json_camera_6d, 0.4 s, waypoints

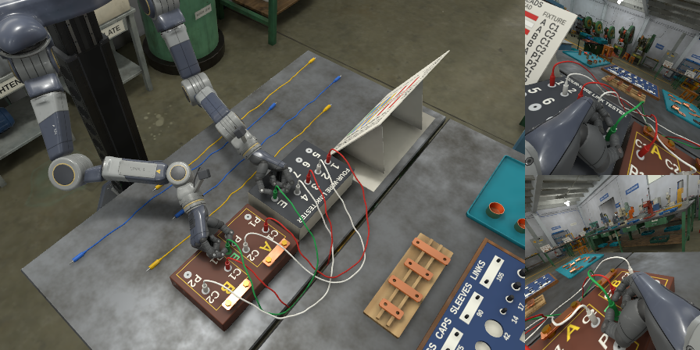R -85 192 1108, 79 57 22, -31 68 -66, 6, tips 20 31 106, 18 61 107, 6 44 65, -10 42 57, -21 41 51. L 37 59 1181, 7 99 -11, -100 6 -2, 6, tips 19 -32 106, 18 -61 107, 6 -44 65, -10 -42 58, -22 -41 52. Base. Camera 1058, -1 -62 -78
{"right": {"position": [-0.085, 0.192, 1.108], "rotation": [0.529, -0.453, -0.717, -0.312, 0.682, -0.661], "gripper": 0.006, "thumb": [0.020, 0.031, 0.106], "index": [0.018, 0.061, 0.107], "middle": [0.006, 0.044, 0.065], "ring": [-0.010, 0.042, 0.057], "little": [-0.021, 0.041, 0.051]}, "left": {"position": [0.037, 0.059, 1.181], "rotation": [0.013, -0.107, -0.994, -0.998, 0.065, -0.020], "gripper": 0.006, "thumb": [0.019, -0.032, 0.106], "index": [0.018, -0.061, 0.107], "middle": [0.006, -0.044, 0.065], "ring": [-0.010, -0.042, 0.058], "little": [-0.022, -0.041, 0.052]}, "base": [0.000, 0.000, 0.000]}

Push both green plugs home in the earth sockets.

{"right": {"position": [-0.075, 0.184, 1.099], "rotation": [0.629, -0.293, -0.720, -0.347, 0.723, -0.597], "gripper": 0.007, "thumb": [0.019, 0.032, 0.106], "index": [0.018, 0.062, 0.108], "middle": [0.006, 0.044, 0.073], "ring": [-0.010, 0.040, 0.063], "little": [-0.021, 0.039, 0.058]}, "left": {"position": [0.037, 0.058, 1.167], "rotation": [0.046, 0.058, -0.997, -0.997, 0.066, -0.042], "gripper": 0.006, "thumb": [0.018, -0.031, 0.106], "index": [0.018, -0.062, 0.107], "middle": [0.006, -0.043, 0.074], "ring": [-0.010, -0.040, 0.063], "little": [-0.022, -0.040, 0.056]}, "base": [0.001, -0.001, 0.000]}
